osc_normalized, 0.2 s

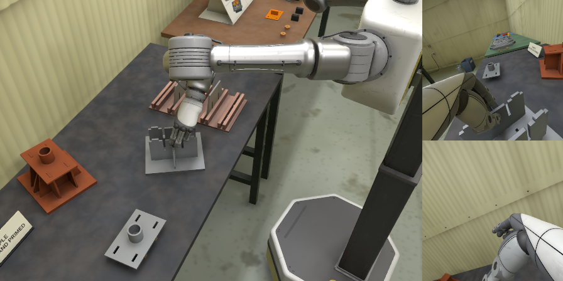R 655 -32 503, 13 88 -46, 99 -10 10, 104, tips 9 -10 133, 25 112 135, 7 113 135, -11 113 131. L 521 422 97, 23 26 -94, 50 -86 -11, 5, tips 17 -38 133, 21 -60 135, 5 -57 135, -11 -41 64. Camera -120 1122 1037, 41 -58 -71, -82 -58 0

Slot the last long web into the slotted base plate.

[0.000, 0.000, 0.000, 0.000, 0.000, 0.000, -1.00, 0.000, 0.000, 0.000, 0.000, 0.000, 0.000, 0.000, 0.000, 0.000, 0.000, 0.000, 0.000, -0.011, -0.013, 0.095, 0.000, 0.000, 0.000, 0.63, -0.009, 0.043, 0.003, 0.010, -0.052, 0.003, 0.004, -0.061, 0.003, 0.000, -0.003, 0.025]
